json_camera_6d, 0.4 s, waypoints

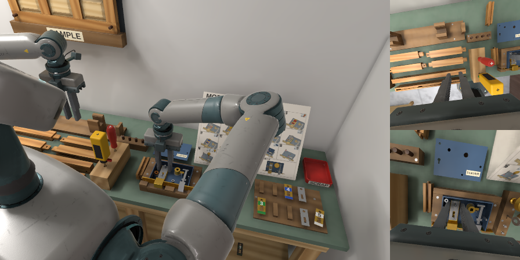R -117 144 999, -5 78 63, 98 17 -14, 32. L -440 -51 930, -5 78 63, 98 17 -13, 24. Base. Camera 805, 5 -77 -64
{"right": {"position": [-0.117, 0.144, 0.999], "rotation": [0.211, -0.605, 0.768, 0.976, 0.168, -0.136], "gripper": 0.032}, "left": {"position": [-0.440, -0.051, 0.930], "rotation": [0.208, -0.607, 0.767, 0.977, 0.170, -0.130], "gripper": 0.024}, "base": [0.000, 0.000, 0.000]}

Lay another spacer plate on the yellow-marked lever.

{"right": {"position": [-0.118, 0.135, 0.992], "rotation": [0.211, -0.605, 0.768, 0.976, 0.168, -0.136], "gripper": 0.029}, "left": {"position": [-0.439, -0.051, 0.930], "rotation": [0.208, -0.607, 0.767, 0.977, 0.170, -0.130], "gripper": 0.024}, "base": [0.000, 0.000, 0.001]}
